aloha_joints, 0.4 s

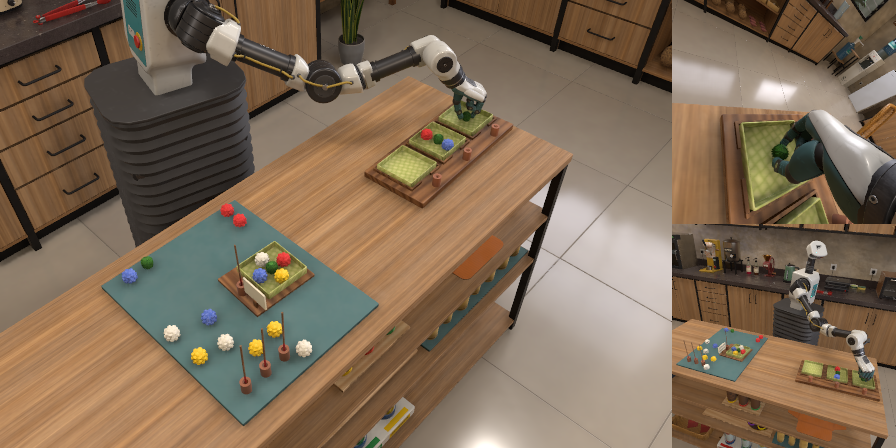R joints 59 26 51 12 -69 7, 662 -510 44, 0 0 -100, 92 -40 0, 9, tips 16 31 124, 15 65 125, 7 45 65, -10 42 58, -22 41 52. Torso joints 256. Base. Camera -441 -1574 1095, 37 60 -71, 85 -53 0
[1.024, 0.455, 0.893, 0.205, -1.204, 0.120, 0.09, 0.016, 0.031, 0.124, 0.015, 0.065, 0.125, 0.007, 0.045, 0.065, -0.010, 0.042, 0.058, -0.022, 0.041, 0.052, 0.256, 0.000, 0.000, 0.000]

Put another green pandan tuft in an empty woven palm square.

[1.033, 0.458, 0.905, 0.205, -1.224, 0.120, 0.29, 0.016, 0.017, 0.124, 0.015, 0.077, 0.125, 0.007, 0.044, 0.070, -0.010, 0.042, 0.061, -0.021, 0.039, 0.055, 0.256, 0.000, 0.000, 0.000]
